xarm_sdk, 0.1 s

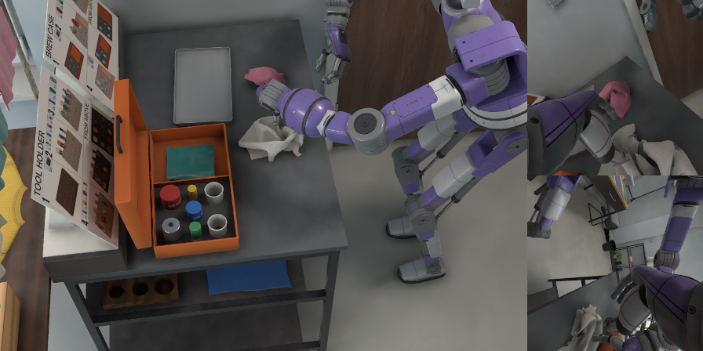R 395 -81 963, 58 27 -77, -43 90 0, 35, tips 15 22 124, 21 72 125, 4 72 125, -13 72 122. L 547 -53 851, 0 -2 -100, -9 100 -2, 58, tips 15 -11 124, 21 -83 125, 4 -83 125, -13 -84 122. Base. Camera 720 1359 2507, -6 -58 -81, -99 12 -2
right.set_servo_cartesian([394.7, -80.6, 963.4, -179.8, 40.0, -154.5])
right.set_gripper_position(309)
right.move_thumb(14.9, 21.8, 124.0)
right.move_index(20.6, 71.7, 125.5)
right.move_middle(3.8, 71.8, 125.5)
right.move_ring(-12.7, 72.5, 121.9)
left.set_servo_cartesian([546.6, -52.7, 850.9, -179.0, -0.2, -174.8])
left.set_gripper_position(511)
left.move_thumb(14.9, -10.5, 124.2)
left.move_index(21.1, -83.5, 125.1)
left.move_middle(3.8, -82.9, 125.4)
left.move_ring(-12.7, -84.0, 121.5)
base.move(0.0, 0.0, 0.0)

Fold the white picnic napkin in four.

right.set_gripper_position(311)
right.move_thumb(15.0, 21.7, 124.0)
right.move_index(20.6, 71.8, 125.5)
right.move_middle(3.8, 72.1, 125.4)
left.set_servo_cartesian([547.4, -52.1, 845.9, -179.0, -0.1, -174.7])
left.set_gripper_position(510)
left.move_thumb(15.1, -10.6, 124.2)
left.move_index(20.5, -83.2, 125.7)
left.move_middle(3.8, -83.0, 125.3)
left.move_ring(-12.8, -84.1, 121.5)
base.move(0.1, 0.1, 0.0)
